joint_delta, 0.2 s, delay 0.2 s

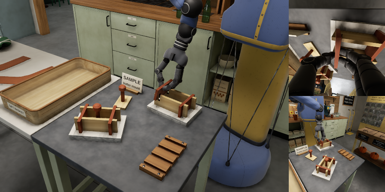R joints 105 22 -119 120 -68 -22 80, 715 -59 917, 39 -5 -92, -23 96 -15, 5, tips 0 -15 175, 15 13 177, -15 13 177. Torso joints 721. Camera 1431 639 1493, -55 -64 -54, -76 64 1

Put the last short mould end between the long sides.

R493496499497501493502495t500528485i500476488m500477489
